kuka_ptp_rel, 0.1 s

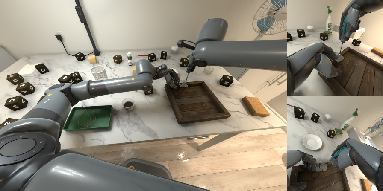R joints 108 67 -98 115 72 -72 91, 612 -133 137, 0 0 -100, 96 -29 0, 1, tips 25 36 122, 25 62 126, 6 45 119, -14 43 56. L joints 52 49 -57 116 51 -40 83, 561 -73 66, -14 -71 -69, -98 22 -3, 34, tips 17 -22 124, 26 -72 125, 6 -72 124, -15 -73 121. Torso joints 438. Base. Head 13 50. Camera 123 17 439, 63 14 -76, 22 -98 0

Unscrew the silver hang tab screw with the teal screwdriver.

R: PTP_REL {A1 -1.03, A2 2.00, A3 0.77, A4 0.48, A5 0.84, A6 4.10, A7 -7.37}
R: GRIP(0.6)
L: GRIP(34.5)
